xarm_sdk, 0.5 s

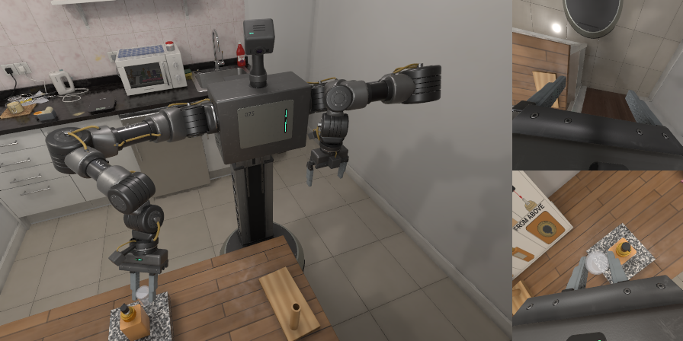R 541 -493 219, 52 -24 -82, -43 -90 -1, 35. L 365 130 292, 0 0 -100, 0 100 0, 110. Base. Camera 955 -294 899, -74 22 -63, 31 95 -4
right.set_servo_cartesian([541.0, -493.2, 219.2, -179.6, -34.9, -25.7])
right.set_gripper_position(269)
left.set_servo_cartesian([365.1, 129.8, 292.0, -180.0, 0.0, -179.9])
left.set_gripper_position(850)
base.move(0.0, 0.0, 0.0)

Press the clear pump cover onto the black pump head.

right.set_servo_cartesian([537.8, -556.7, 221.9, -180.2, -35.2, -32.4])
right.set_gripper_position(198)
left.set_servo_cartesian([365.1, 129.8, 292.2, -180.0, 0.0, -179.9])
